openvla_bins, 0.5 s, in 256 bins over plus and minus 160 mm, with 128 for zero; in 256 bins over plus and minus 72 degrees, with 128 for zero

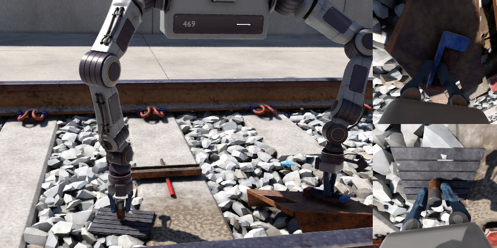R -200 254 1284, -4 94 34, 98 -3 19, 24. L 426 201 1262, -5 99 16, -65 9 -75, 7. Base. Camera 737, 3 -94 -34

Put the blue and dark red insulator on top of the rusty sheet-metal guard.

128 135 130 128 128 128 0 128 134 129 128 128 128 1 128 128 128
